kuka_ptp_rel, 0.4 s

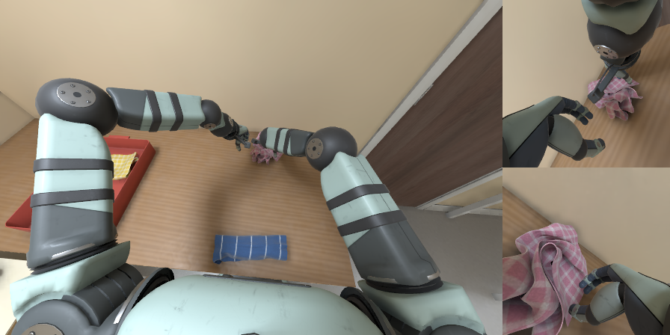R joints 103 -14 27 59 46 -5 19, 644 -72 30, 1 0 -100, 89 -45 1, 28, tips 12 19 105, 20 59 105, 5 59 105, -8 34 55. L joints 120 21 48 96 36 7 -33, 584 85 134, 0 -1 -100, -95 31 0, 35, tips 13 -15 104, 20 -63 105, 5 -63 105, -8 -34 55. Torso joints 715. Base. Head 5 55. Camera 128 7 637, 57 5 -82, 9 -100 0

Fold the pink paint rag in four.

R: PTP_REL {A1 -1.03, A2 -0.17, A3 -0.37, A4 -0.74, A5 -0.26, A6 0.29, A7 0.03}
R: GRIP(28.0)
L: PTP_REL {A1 -0.02, A2 -0.01, A3 0.00, A4 -0.05, A5 -0.01, A6 -0.03, A7 -0.02}
